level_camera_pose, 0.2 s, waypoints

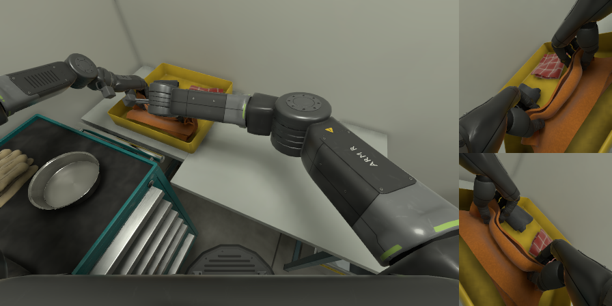R -158 492 482, 1 99 11, 7 -11 99, 3, tips 17 36 125, 19 56 126, 4 54 126, -13 47 122, -28 49 109. L -303 493 546, 8 99 7, -69 10 -72, 4, tips 18 -34 126, 23 -54 126, 4 -52 126, -13 -48 122, -27 -49 109. Base. Head 0 55. Camera 533, 0 83 56, 100 0 0
R460623370501599511507489599003t500500500i500500500m500500500r500500500l500500500 L424623387508599507431510428004t500500500i500500500m500500500r500500500l500500500 B500500500 E500500

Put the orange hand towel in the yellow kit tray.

R461623371501599511507489599010t498493499i502514501m500511500r499517500l498521501 L424623387507599507431510428010t497506498i498487500m500487499r499483500l498482501
